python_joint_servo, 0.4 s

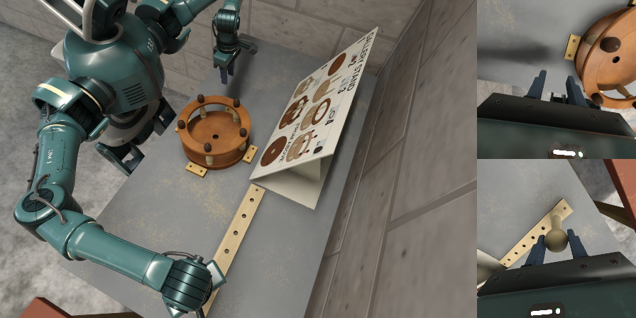R joints 110 46 -107 53 -78 98 -145, 562 -431 174, -1 0 -100, -49 -87 1, 42. L joints 119 61 -100 136 -69 91 -107, 297 210 151, -1 0 -100, 0 -100 0, 40. Torso joints 421. Base. Camera 637 -426 820, -20 45 -87, 90 44 2
right.servo_j([1.923, 0.807, -1.859, 0.929, -1.364, 1.703, -2.533])
right.gripper.move(0.042)
left.servo_j([2.084, 1.071, -1.749, 2.373, -1.198, 1.594, -1.861])
left.gripper.move(0.040)
torso.move(0.421)
base.move(0.000, 0.000, 0.000)

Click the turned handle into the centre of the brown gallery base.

right.servo_j([1.931, 0.801, -1.856, 0.919, -1.363, 1.714, -2.537])
right.gripper.move(0.031)
